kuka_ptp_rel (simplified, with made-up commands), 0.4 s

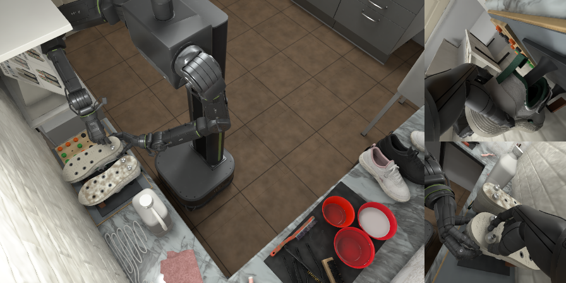R joints 80 38 -119 111 63 -25 13, 395 -43 185, -6 0 -100, 30 96 -2, 11, tips 5 22 105, 23 53 105, 5 38 59, -9 35 52, -18 34 47. L joints -16 5 -32 83 -16 27 -83, 390 -29 125, 100 -4 7, 4 100 0, 66, tips 13 7 104, 18 -70 106, 3 -73 106, -10 -75 103, -22 -72 92. Torso joints 861. Base. Camera 463 710 1271, -32 -37 -87, -76 65 0

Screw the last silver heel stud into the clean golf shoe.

R: GRIP(0.0)
R: SET_thumb({thumb_x 11.9, thumb_y 12.0, thumb_z -1.6})
R: SET_index({index_x -7.1, index_y -13.2, index_z -4.0})
L: GRIP(50.7)
